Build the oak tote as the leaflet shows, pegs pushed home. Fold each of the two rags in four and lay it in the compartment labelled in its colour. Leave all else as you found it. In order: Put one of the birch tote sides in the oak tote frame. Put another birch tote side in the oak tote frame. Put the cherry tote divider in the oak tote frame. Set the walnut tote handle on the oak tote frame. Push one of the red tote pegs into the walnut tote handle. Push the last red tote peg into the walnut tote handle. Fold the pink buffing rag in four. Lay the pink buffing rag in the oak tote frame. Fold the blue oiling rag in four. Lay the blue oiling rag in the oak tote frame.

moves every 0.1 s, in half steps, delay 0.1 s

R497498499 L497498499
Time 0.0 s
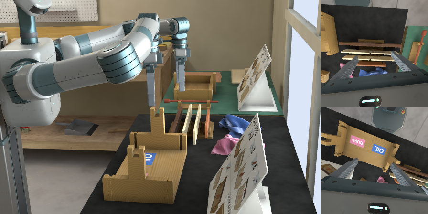C518 R487618634500600500495500600128e469565552 L517635732500600500495500600128e459580793

B495499494
B483495479
B468492460
B458489447
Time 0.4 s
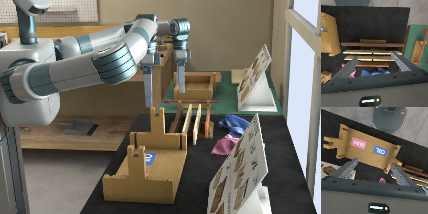C518 R481619626499600499501501600128e456565545 L515636722499600499501501600128e460580786

B456489445
B463490454
B477495472
hold
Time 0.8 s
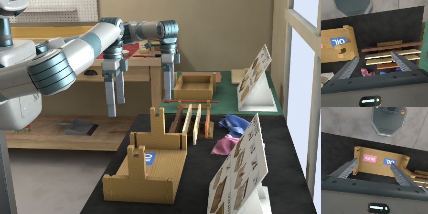C518 R456618605501600501514499599128e424565529 L503633695501600501514499599128e460580768

hold
hold
hold
hold
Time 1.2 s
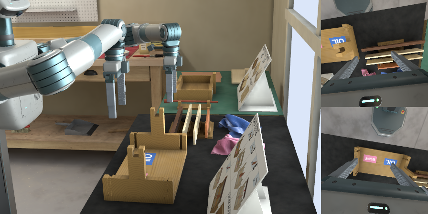C518 R459619607499600500514500599128e425565530 L506636698499600500514500599128e460580768

hold
hold
hold
hold
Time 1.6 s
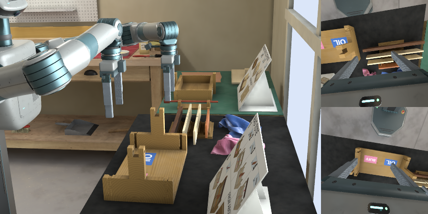C518 R458618606500600500514500599128e425565530 L505635697500600500514500599128e460580768

hold
hold
hold
hold
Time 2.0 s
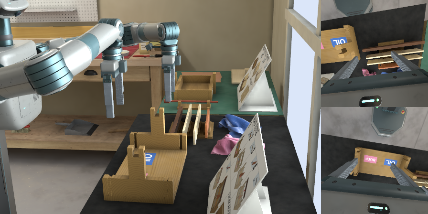C518 R458618606500600500514500599128e425565530 L505635697500600500514500599128e460580768

L503502505500492500500
L510508510500482500466
L522516522500464500500
L534524531500446500460
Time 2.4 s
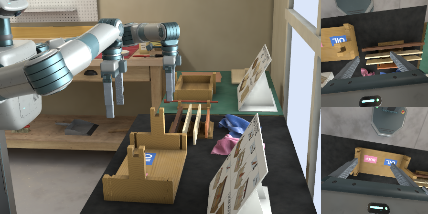C518 R458618606500600500514500599128e425565530 L507636698500600500505500600094e460580769

L547534542500428500465
L556540549500414500460
L560544553500406500470e501520502
L561544555501404497500e503516498
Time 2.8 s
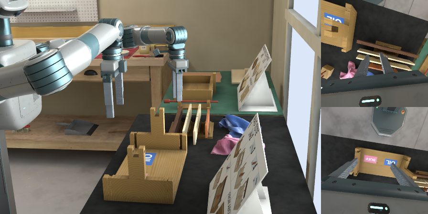C518 R458618606500600500514500599128e425565530 L514641705499600500468500595029e460583769

L561544555501404497500
L561546555501404497500
L560546556502404499500
L559546554502408499500
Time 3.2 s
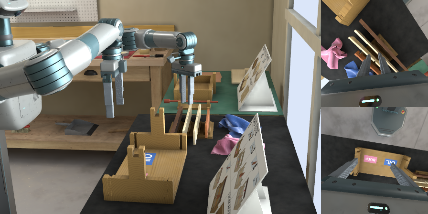C518 R458618606500600500514500599128e425565530 L524649714499600500423500564029e460586770

L552546546502418499500
L542548538501432497500
L529546527501452497500e506522487
L519542517501468497500e504520491
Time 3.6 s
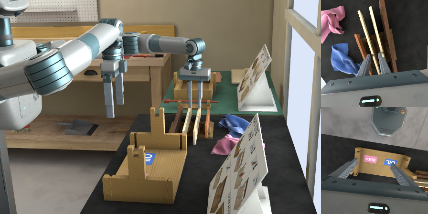C518 R458618606500600500514500599128e425565530 L533658722499600500402499521029e461591767

L508532509e506514487
L502520503
L498512501
L497504499
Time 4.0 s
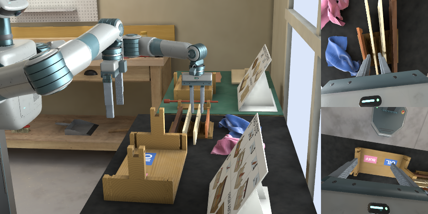C518 R458618606500600500514500599128e425565530 L535663723500600500401500514029e461593767

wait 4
L497496499
L495494499
hold
hold
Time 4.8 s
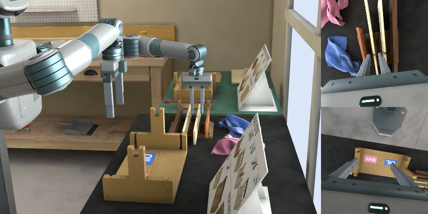C518 R458618606500600500514500599128e425565530 L535663723500600500401500514029e461593767

hold
hold
L498508501
L497518499
L499536498
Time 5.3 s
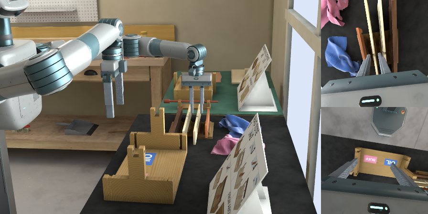C518 R458618606500600500514500599128e425565530 L534663723500600500401500514029e461593767

L499550498498500501500
L499554498
L498550501
L498534501
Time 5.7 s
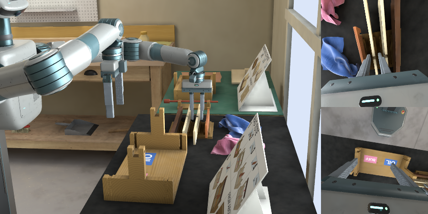C518 R458618606500600500514500599128e425565530 L535672723499600500401499514029e462598767

L498520501
L497508499
hold
hold
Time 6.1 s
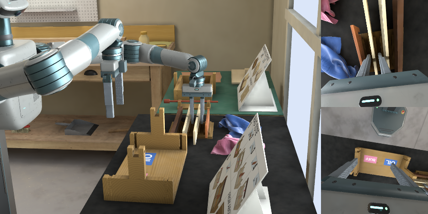C518 R458618606500600500514500599128e425565530 L535675723499600500401500514029e461600767

L497498499500500500471
hold
hold
hold
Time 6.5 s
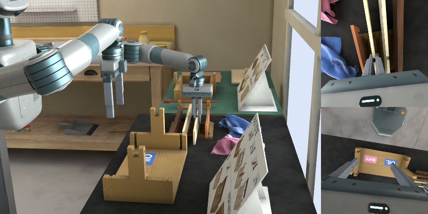C518 R458618606500600500514500599128e425565530 L535675723499600500401500514009e462600767

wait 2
L497490499
L497480499
L496456498e505478493
L496432493e504464495
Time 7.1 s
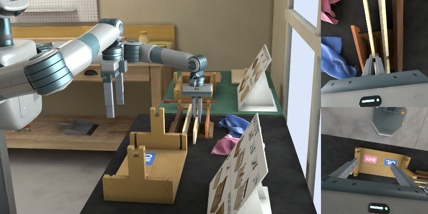C518 R458618606500600500514500599128e425565530 L535673723499600500401499514009e461598767

L493404479e504452491
L487390461e508448482
L478390430e513446467
L470408400
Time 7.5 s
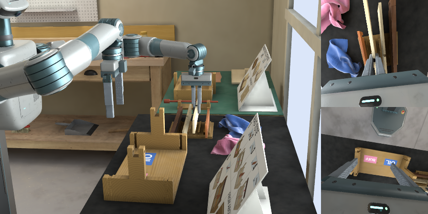C518 R458618607500600500514500599128e425565530 L533657718500600499401500514009e462590766

L462438370
L459462351500502500500
L454482340
L451490334e531496402
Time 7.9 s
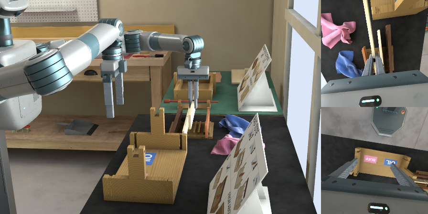C518 R458618606500600500514500599128e425565530 L527649695500600500401500514009e466586755

L450496333e529494394
L452496332e528494380
L452498332500502500500e523498374
L452498332e517498368
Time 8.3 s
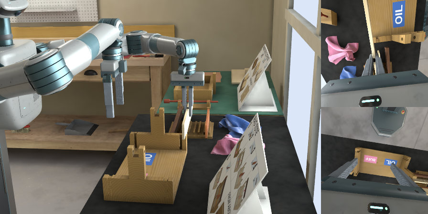C518 R458618606500600500514500599128e425565530 L520649668500600500401500515009e471585737

L452496332
L450496333
L451496334
L453500341
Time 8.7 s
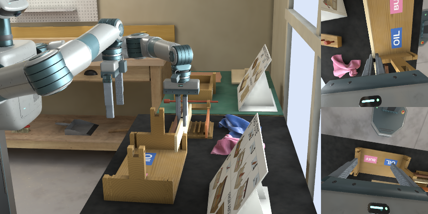C518 R458618606500600500514500599128e425565530 L513649640499600500401499515009e472585715

L457506356499502498500e483502365
L463512378e480510385
L474518414e483512413
L483522445e488520442
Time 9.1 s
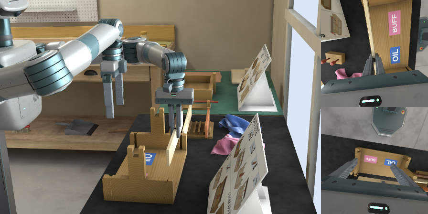C518 R458618606500600500514500599128e425565530 L507651618500600501401500516009e470585695

L491524475e493516472
L495518491
hold
L498502501
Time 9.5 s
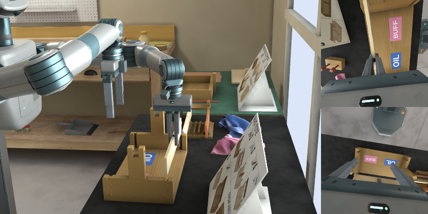C518 R458618606500600500514500599128e425565530 L506654614500600500401500516009e469587692

hold
hold
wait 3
L499496505
L497496506
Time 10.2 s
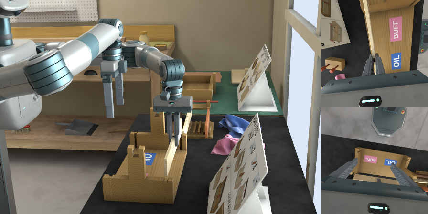C518 R458618606500600500514500599128e425565530 L506655614500600500401500516009e469587691

hold
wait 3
L499498503
L499500503
L499506503
